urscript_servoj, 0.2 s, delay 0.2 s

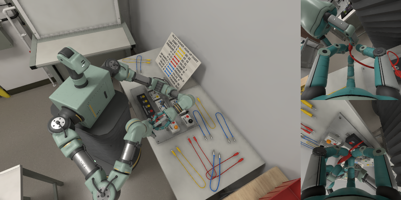R joints 82 28 -75 126 -125 91 94, 393 21 151, 7 47 -88, -92 37 12, 9, tips 0 -15 131, 9 6 131, -10 7 131. L joints 53 25 -36 89 -104 125 155, 418 46 174, -54 -75 -39, -77 62 -13, 29, tips 0 23 146, 19 -11 147, -19 -11 147. Torso joints 325. Base. Camera 564 -352 1044, -23 52 -82, 91 41 0
servoj([1.4235, 0.4840, -1.3013, 2.1987, -2.1747, 1.5943, 1.6333]) # right
rq_move(238) # right
set_thumb([0.000, -0.015, 0.131]) # right
set_index([0.009, 0.006, 0.131]) # right
set_middle([-0.010, 0.007, 0.131]) # right
servoj([0.9193, 0.4373, -0.6274, 1.5490, -1.8130, 2.1735, 2.7078]) # left
rq_move(204) # left
set_thumb([0.000, 0.023, 0.146]) # left
set_index([0.019, -0.011, 0.147]) # left
set_middle([-0.019, -0.011, 0.147]) # left
set_torso([0.325])
set_base([0.000, 0.000, 0.0000])

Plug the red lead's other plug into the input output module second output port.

rq_move(255) # right
set_thumb([0.000, -0.008, 0.126]) # right
set_index([0.009, 0.001, 0.129]) # right
set_middle([-0.010, 0.001, 0.130]) # right
servoj([0.9138, 0.4405, -0.6612, 1.5791, -1.7747, 2.1084, 2.2360]) # left
rq_move(203) # left
set_thumb([0.000, 0.022, 0.146]) # left
set_base([0.000, 0.000, 0.0002])
